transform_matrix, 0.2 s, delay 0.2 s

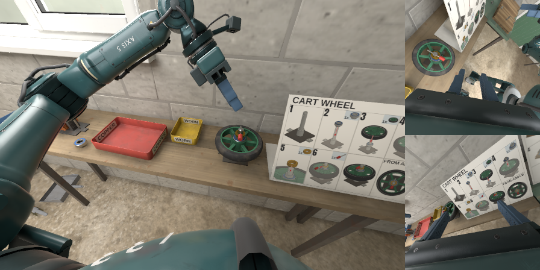R 344 -368 1102, 83 23 -51, 3 -93 -37, 110. L 437 24 1113, -8 -61 -79, -91 -28 31, 36. Base. Head 14 43. Camera 110 20 1305, 71 17 -68, 24 -97 0
right matrix: 0.560 0.029 0.828 0.344 -0.293 -0.928 0.231 -0.368 0.775 -0.372 -0.511 1.102; gripper: 0.110
left matrix: 0.413 -0.907 -0.083 0.437 -0.739 -0.281 -0.613 0.024 0.533 0.315 -0.786 1.113; gripper: 0.036
base: 0.000 0.000 0.000
head: 0.240 0.750

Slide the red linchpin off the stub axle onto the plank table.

right matrix: 0.560 0.029 0.828 0.344 -0.293 -0.928 0.231 -0.368 0.775 -0.373 -0.511 1.101
left matrix: 0.627 -0.778 0.033 0.452 -0.671 -0.562 -0.483 0.014 0.395 0.281 -0.875 1.086
